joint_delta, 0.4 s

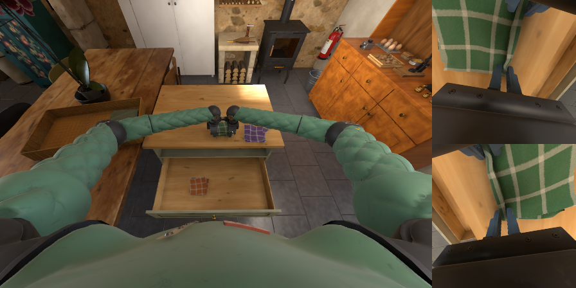R joints 58 32 -87 88 61 -72 -32, 773 -95 795, 5 4 -100, 100 2 5, 13. L joints 58 24 -86 85 59 -75 -26, 772 10 795, 5 -3 -100, -100 -1 -5, 12. Torso joints 853. Base. Head 0 55. Camera 139 -1 1600, 57 0 -82, 0 -100 0

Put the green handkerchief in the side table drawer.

R500501501501501499500491 L500502500505496500503494
